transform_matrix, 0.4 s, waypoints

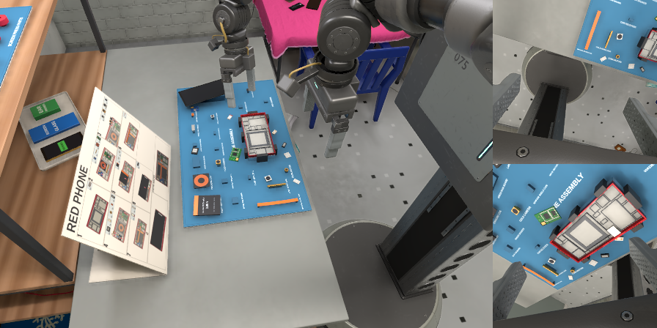R 460 -380 162, -4 36 -93, -65 -72 -25, 110. L 383 -56 349, 0 0 -100, 0 -100 0, 110. Base. Camera 623 349 836, -14 -58 -80, -97 23 0
right matrix: 0.762 -0.647 -0.036 0.460 -0.593 -0.720 0.361 -0.380 -0.259 -0.253 -0.932 0.162; gripper: 0.110
left matrix: 1.000 0.000 -0.001 0.383 0.000 -1.000 0.001 -0.056 -0.001 -0.001 -1.000 0.349; gripper: 0.110
base: 0.000 0.000 0.000

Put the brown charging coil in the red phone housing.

right matrix: 0.966 -0.258 -0.030 0.485 -0.252 -0.959 0.132 -0.395 -0.063 -0.120 -0.991 0.184
left matrix: 1.000 0.000 0.000 0.383 0.000 -1.000 0.000 -0.056 0.000 0.000 -1.000 0.350
